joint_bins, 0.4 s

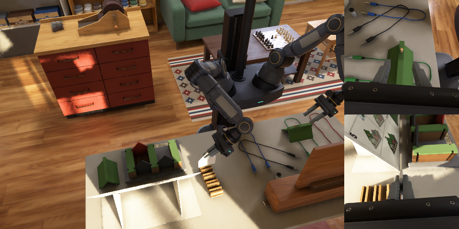R joints 23 49 34 88 86 -92 129, 539 -392 120, 4 -76 -65, -100 -6 0, 5. L joints 16 29 -4 103 31 60 52, 436 185 115, -1 -72 -69, -100 1 0, 46. Torso joints 485. Base. Camera 1259 -672 1148, -70 13 -70, 22 98 -4

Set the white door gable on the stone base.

130 117 131 131 133 127 121 0 128 128 128 128 128 128 128 106 128 128 128 128
